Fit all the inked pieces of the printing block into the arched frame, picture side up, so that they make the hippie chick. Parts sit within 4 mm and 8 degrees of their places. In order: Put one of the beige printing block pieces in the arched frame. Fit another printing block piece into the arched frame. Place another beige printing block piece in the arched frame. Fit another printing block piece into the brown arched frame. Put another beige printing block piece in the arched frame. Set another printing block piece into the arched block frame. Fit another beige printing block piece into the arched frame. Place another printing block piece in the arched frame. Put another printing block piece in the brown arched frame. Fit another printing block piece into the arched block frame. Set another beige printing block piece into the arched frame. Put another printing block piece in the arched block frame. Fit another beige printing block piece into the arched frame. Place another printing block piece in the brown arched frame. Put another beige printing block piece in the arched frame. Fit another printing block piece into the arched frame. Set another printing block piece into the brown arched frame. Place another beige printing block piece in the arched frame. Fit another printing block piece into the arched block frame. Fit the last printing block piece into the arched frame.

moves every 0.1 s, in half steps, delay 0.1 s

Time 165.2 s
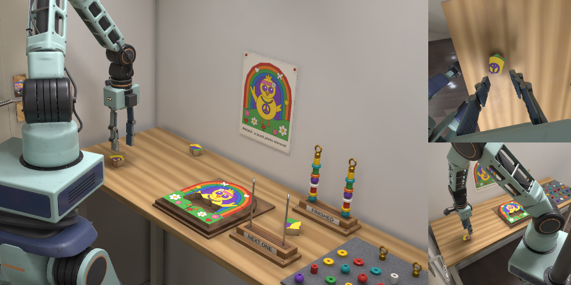C523 R437693693500600500570500572050e400556649

R486512510502538501500
R494508505500520500500
hold
hold
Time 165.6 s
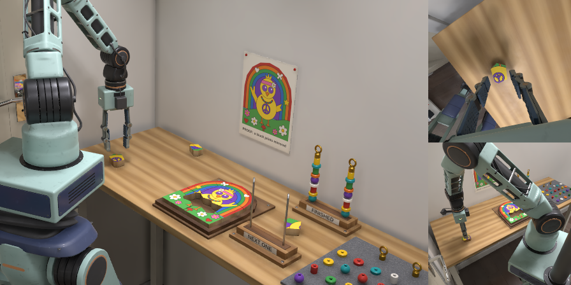C523 R433695696500600500589500546050e394559651

hold
R501516498
R501534498502500501500
R500540500
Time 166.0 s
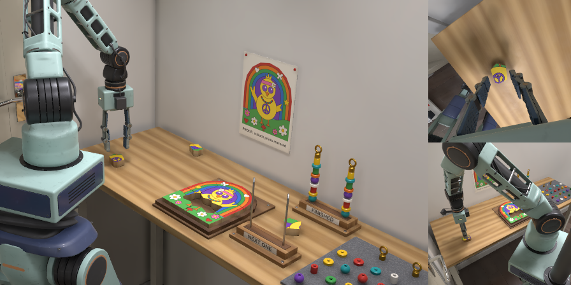C523 R433697696500600501588500547050e396561653

R500534500
R500526500
R500516500
R500506500
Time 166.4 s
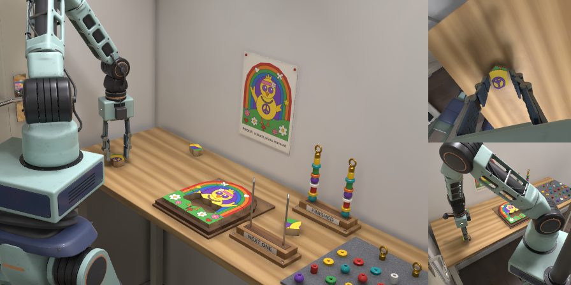C523 R433704696499600501589500546050e397564656

R500502500
hold
hold
R500500500500500500485
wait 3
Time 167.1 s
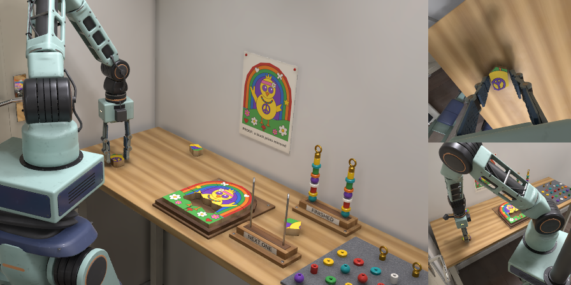C523 R433705696499600501589500547050e397564657

hold
hold
hold
hold
R500490500500500500495
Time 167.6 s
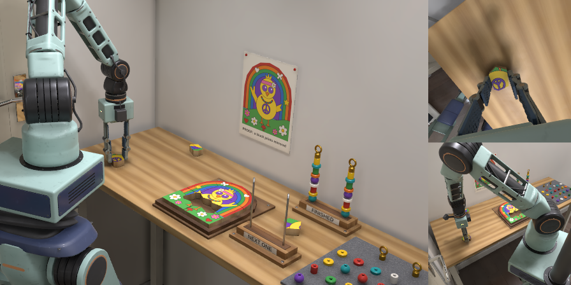C523 R433705696499600501589500547039e397564657

R500470500
R507454492500492500500
R520442477500480500500
R539448456500466500500
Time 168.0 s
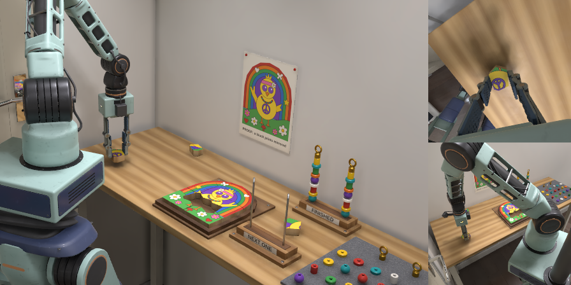C523 R434697694500600502586500550039e398558651

R561462433498452499500
R577480417498446499500
R580492414497444501500
R580498412498442499500
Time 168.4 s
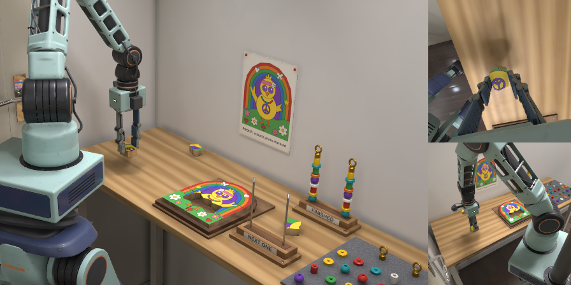C523 R446690682500600501567499574039e407551643

R580500412500442500500
R580500414500444500500
R581500410498442499500
R580500412499444497500
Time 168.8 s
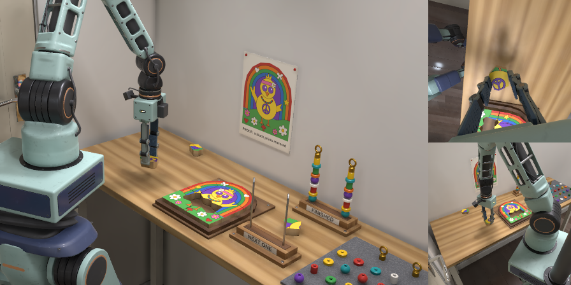C523 R464690663499600501530499595039e423547635

R580500412499442497500
R580500412500442500500
R582500413500442500500
R576504417498444499500
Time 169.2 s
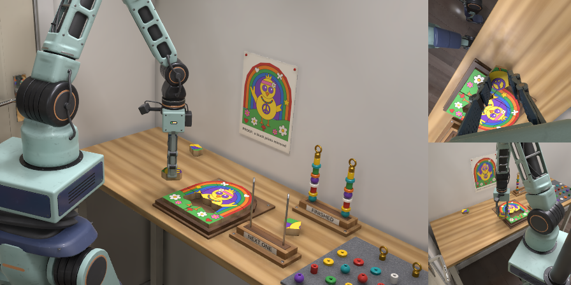C523 R484690641499600501482499598039e441547624

R568506425499442497500
R555510440501446498500
R542516454501454498500
R528518471498464499500
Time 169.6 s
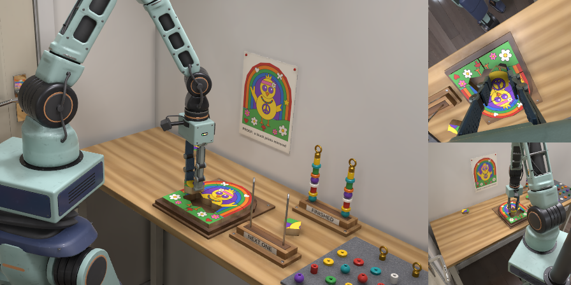C523 R498692626500600501444499583039e451549616

R512516487498476499500
R506510495501486498500
hold
R498502499500500500500
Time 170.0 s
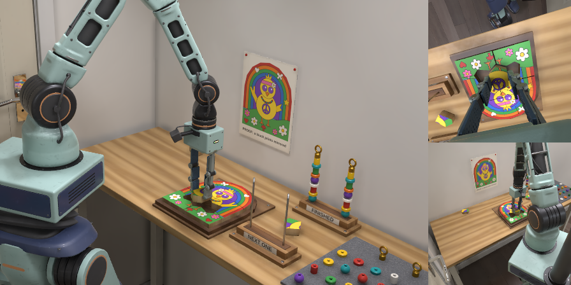C523 R501695623500600500431500573039e454550615

hold
R500500500
R500500500
R500504500497502501500
R500510500497504501500
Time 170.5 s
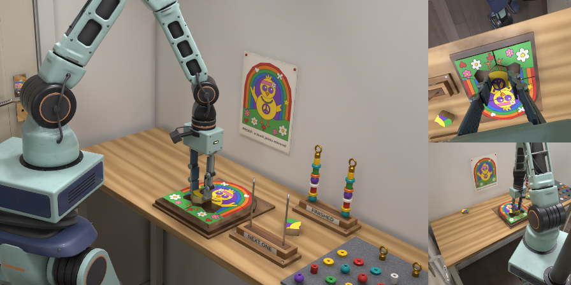C523 R500695623500600500431500573039e455551616

R499516502
R500520500
R500524500
R500522500
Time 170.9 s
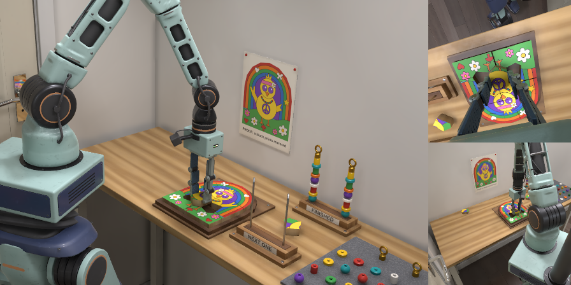C523 R500698623500600499433500574039e457553617

R500516500
R500510500
hold
R500502500
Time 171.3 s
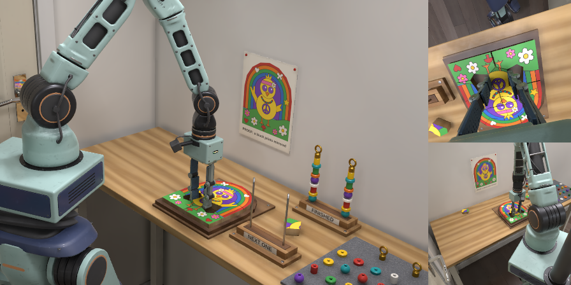C523 R500702623500600499433500574039e460555618

hold
hold
hold
R500500500500500500510
R500500500500500500507
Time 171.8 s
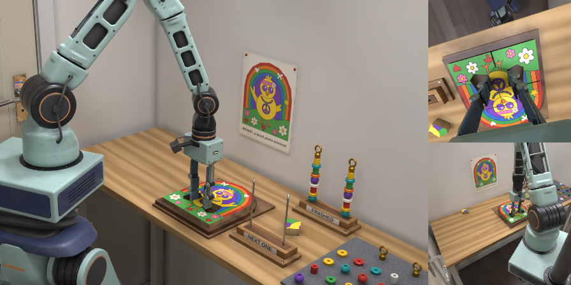C523 R500702623500600499433500574040e460555618

hold
hold
R500490500
R500470500e477484499
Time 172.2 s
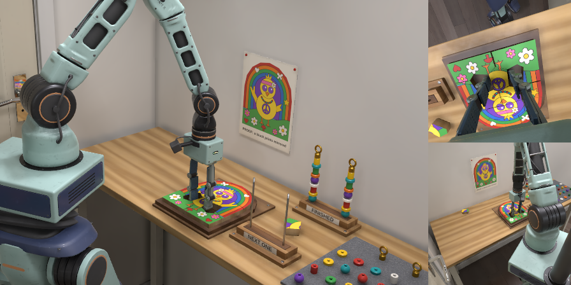C523 R500702623500600499433500574047e460555618

R510458495502504501514e474480496
R531458489502512501500e486486491
R557466480500520500500
R581478471500528500500
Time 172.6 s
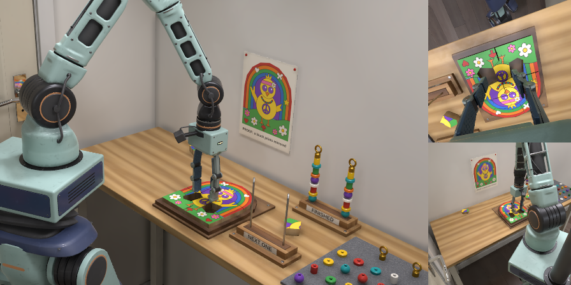C523 R505694622500600500437499578061e456552616

R592488466500532500500
R595496465500532500500
R597498464498534499500
R597500466498534499500
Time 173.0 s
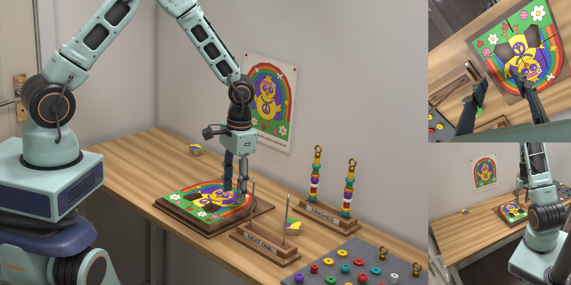C523 R528691614499600500460499592061e466559616

R597502466501534498500
R595502465501532498500
R591504466501532498500
R582506471499534497500
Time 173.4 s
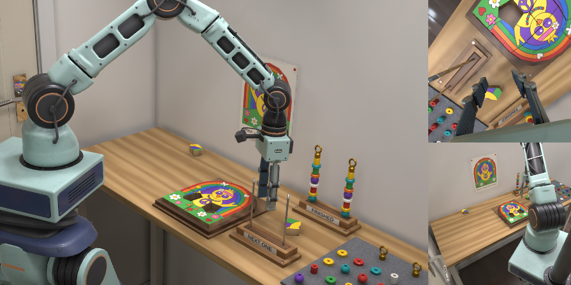C523 R548692606499600501485499599061e478571614

R566508477499532497500
R550510482501526498500
R533512489501520498500
R519512493499514497500
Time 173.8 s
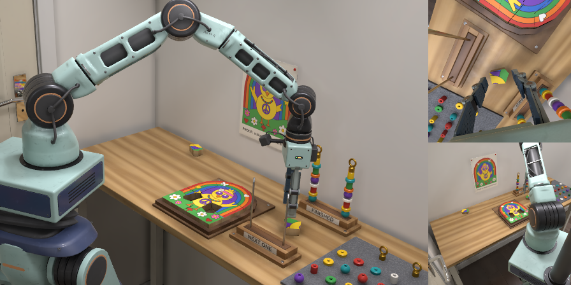C523 R559693603499600501503499600061e484579613

R509508499499508497500
R503504499
hold
hold
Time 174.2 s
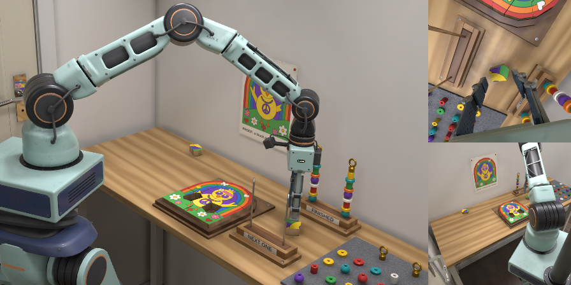C523 R561695602500600500509500600061e485582613

hold
R501514503500498500500
R501528503501496498500
R501534503
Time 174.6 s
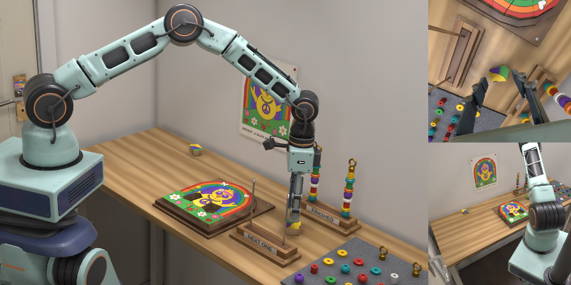C523 R561698602500600500507500600061e486583613

R500528500
R500522500
R500514500
hold
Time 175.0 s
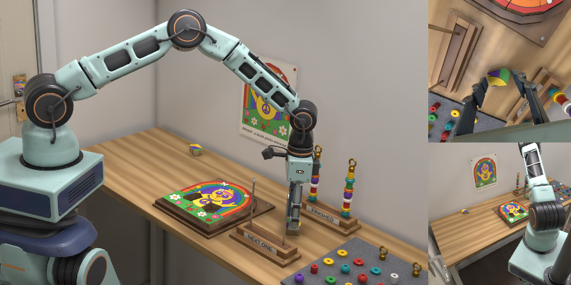C523 R561703602501600500507500600061e487585613

hold
hold
R500500500500500500487
hold
hold
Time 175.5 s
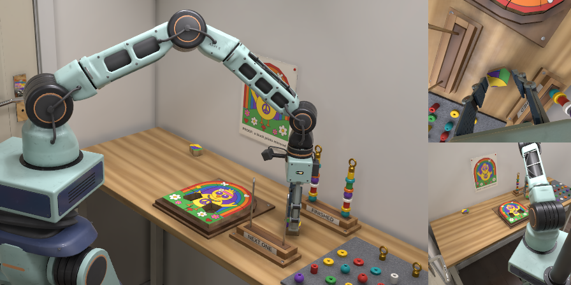C523 R561703602501600500507500600053e487585613

hold
R500494500
R500476500
R495458503500490500500
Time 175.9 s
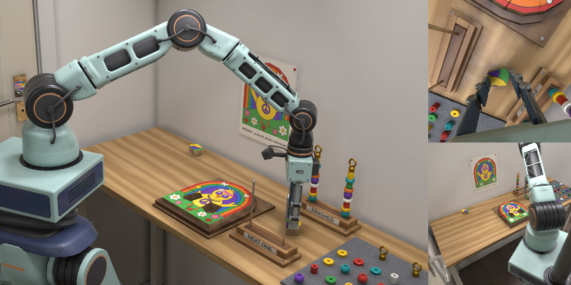C523 R561701602501600500507500600048e487584613

R484452503500470500500
R466456508500446500500
R448462513500424500500
R431472518499412502500
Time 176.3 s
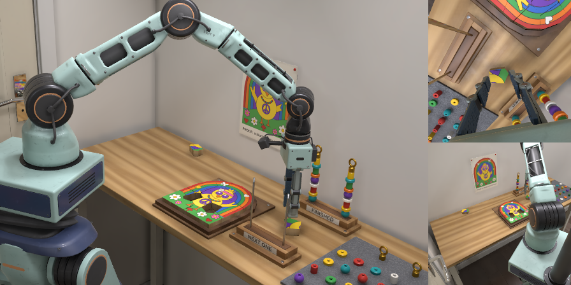C523 R557693603501600501485500599048e483576612

R425484518499410502500
R423494520499410502500
R425498518499410502500
R425498518501410503500
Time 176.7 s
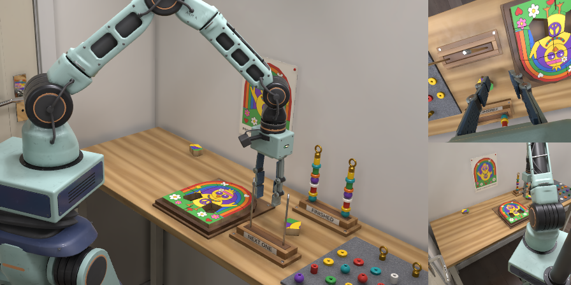C523 R542689607501600500427500568048e473563608

R423500520501408503500
R423502520500410500500
R423504520500410500500
R428506517499410502500
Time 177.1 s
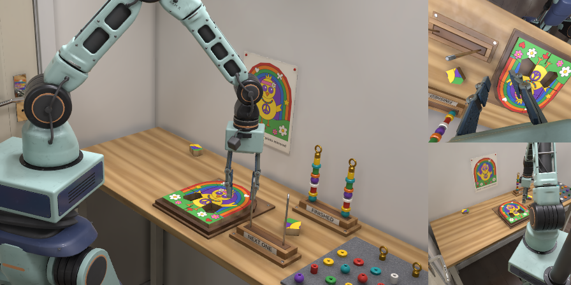C523 R525689611501600501400501506048e465554603

R436508516499410502500
R450512513499418502500
R463516509501428503500e497498491
R477516505501446503500e504502493
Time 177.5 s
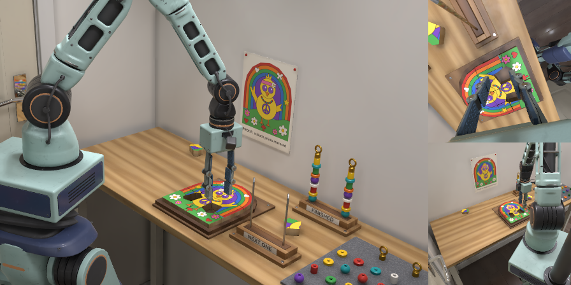C523 R511691614501600500418501443048e460550599

R489514503500464500500
R496510501500480500500
R499504502500492500500
hold
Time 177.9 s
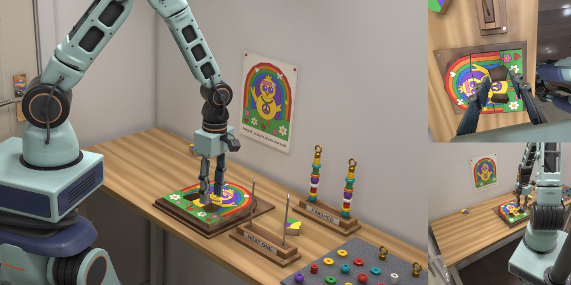C523 R507694615500600500439500421048e461551598

hold
hold
R504488499500522500512
R509476497500544500500
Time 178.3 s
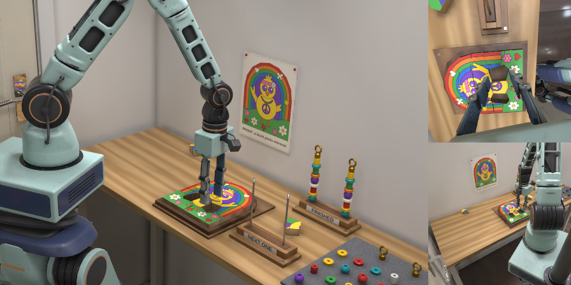C523 R508693615500600500435500424048e460550598

R525472493500566500500
R543474489499582502500
R564478484499588502500
R576484480500590500500
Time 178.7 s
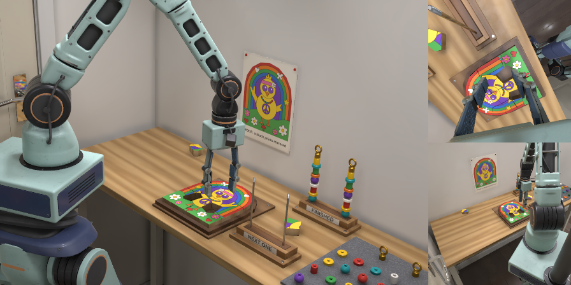C523 R517687613500600500404500471060e460551601

R581492477500592500500
R580498479500590500500
R582500480498590499500
R580502479498590499500
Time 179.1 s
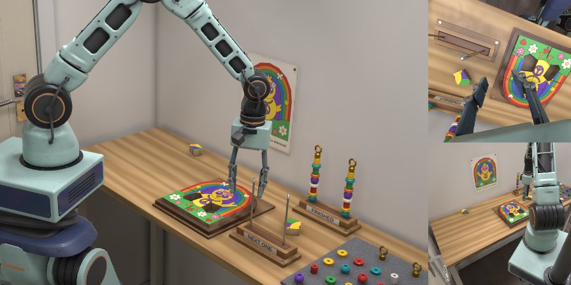C523 R534686609499600501408499539060e469558605

R582500480499592497500
R578500479499590497500
R573500481499590497500
R562502484498586499500
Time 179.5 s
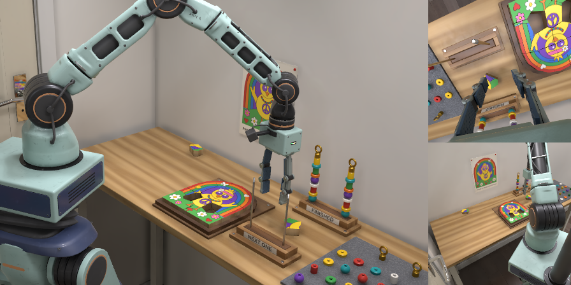C523 R552686604499600500453499589060e478569610

R550500487501578498500
R537500491501564498500
R523500493499546497500
R514502496498528499500
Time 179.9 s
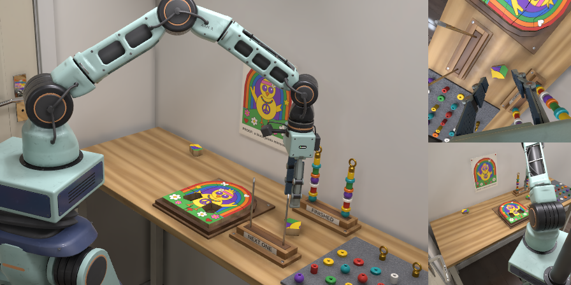C523 R560686602500600500501500600060e482576612

R506502500500514500500
R503500499
hold
hold
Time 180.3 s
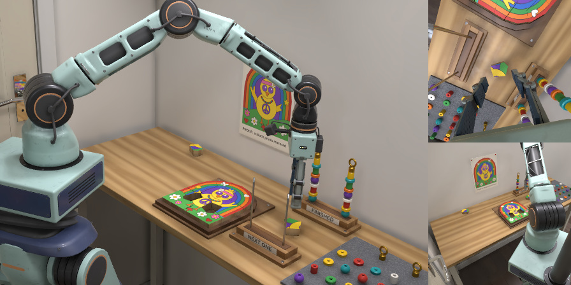C523 R561686602499600500507500600060e483577612

R499530502501500498500
R499558502
R502568501
R502562501
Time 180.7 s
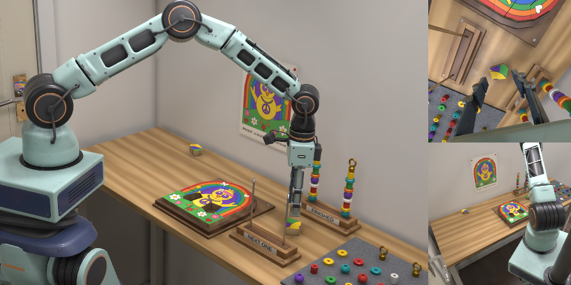C523 R561694602500600501507499600060e485580612

R499546502
R499530502
R500514500499502497500
hold
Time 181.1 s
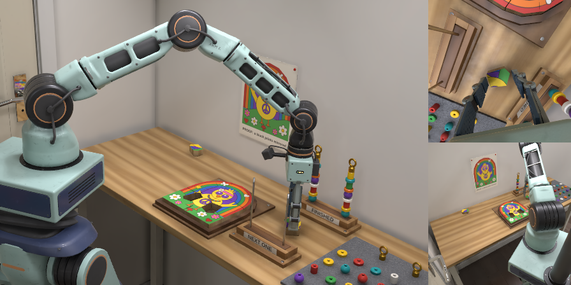C523 R561703603500600501507499600060e488585612

R500500500500500500500
hold
hold
hold
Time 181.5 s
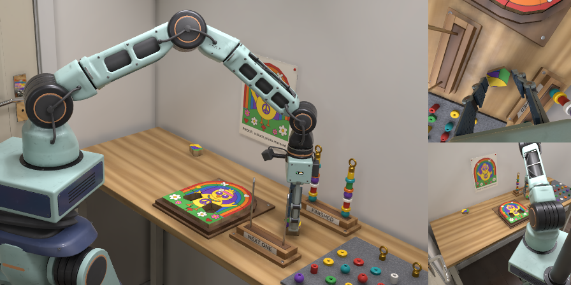C523 R561703602501600500508500600060e488586612

hold
hold
R500500500500500500488
hold
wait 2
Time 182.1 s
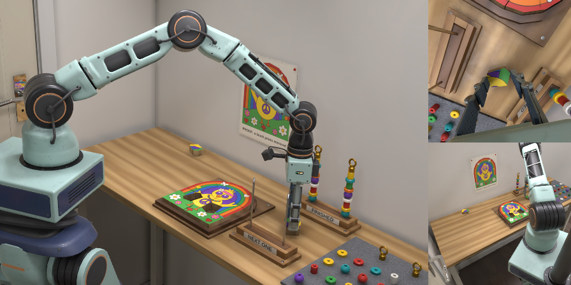C523 R561703602501600500508500600053e488586612

R500498500
R500480500
R498462499500496500500
R489452501500478500500
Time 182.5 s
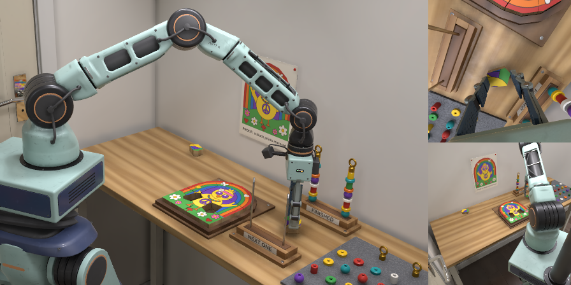C523 R561700602501600500508500600052e487585612

R477454505500458500500
R457458511500436500500
R436468517499418502500
R427480519499410502500e457442491
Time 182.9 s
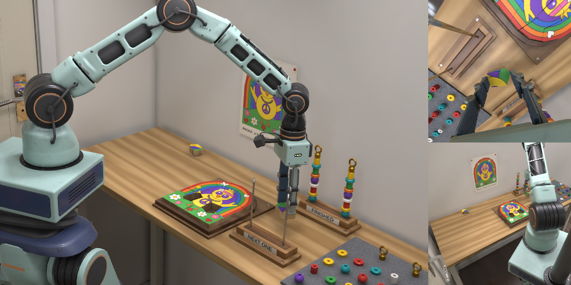C523 R552690605501600500462500593052e479571610

R424490520499408502500e459448489
R423496520499410502500
R425498518499412502500
R423500518499410502500
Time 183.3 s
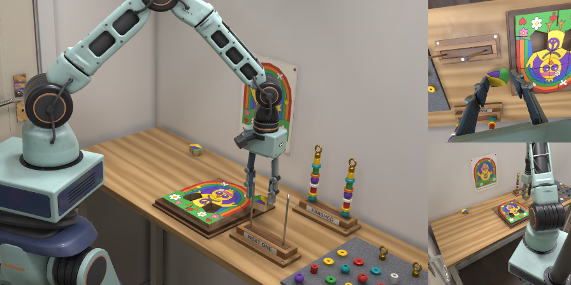C523 R535689609501600500412501547052e470560607

R424500520501410503500
R424502520501410503500
R425504518499410502500
R431508518500410500500
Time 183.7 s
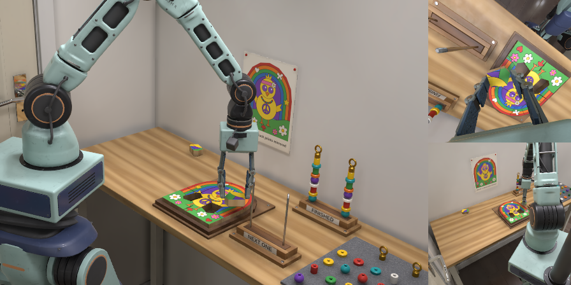C523 R521689612501600501401501490052e464554603

R440510517500410500500
R457514511499422502500
R472516508501436503500
R484516503501454503500
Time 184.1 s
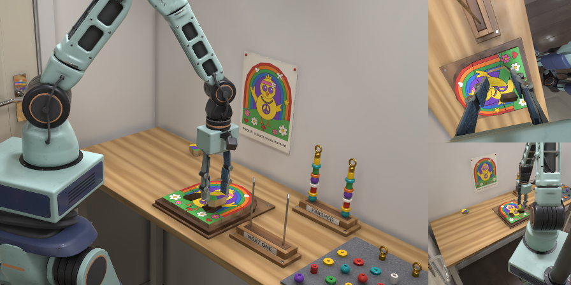C523 R509692615500600500426500433052e460550599

R494512500500472500500
R497506501500486500500
hold
hold
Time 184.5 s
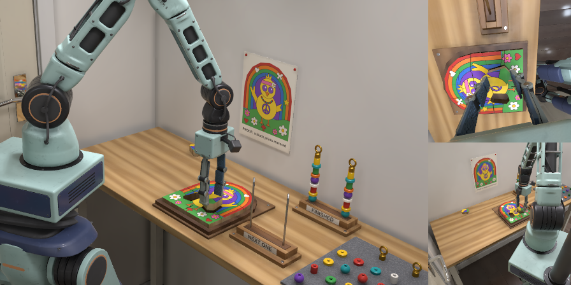C523 R508694615500600500440500420052e462551597

R500502500500502500500
R498506499
R498512499500502500500
R500518500
R502518501
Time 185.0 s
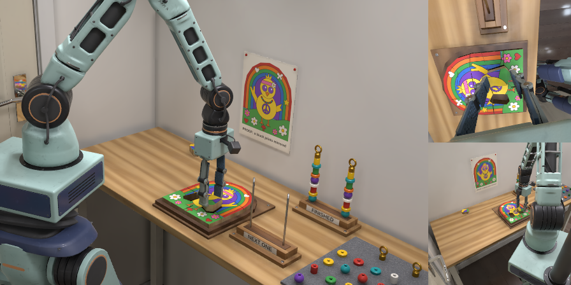C523 R507695615500600501439500421052e463552598

R501516498
R500514500
R498512499
R500506500
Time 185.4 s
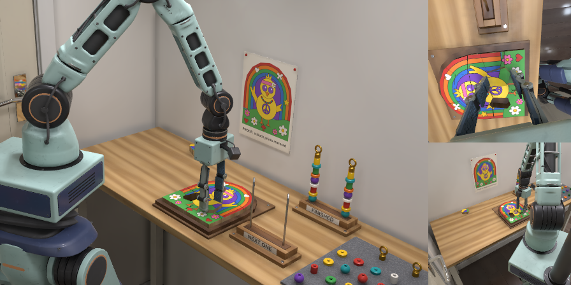C523 R507699615500600501439500421052e466554598

R500502500
hold
hold
R500500500500500500510
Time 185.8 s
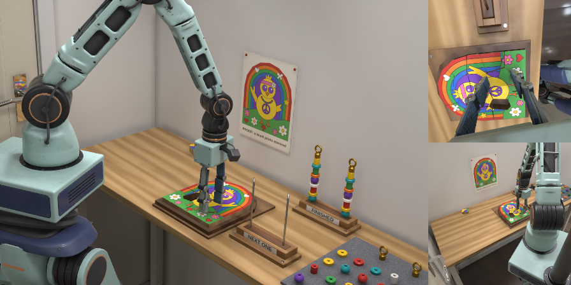C523 R507700615500600500439500421052e466555598

R500500500500500500507
hold
hold
R500496500
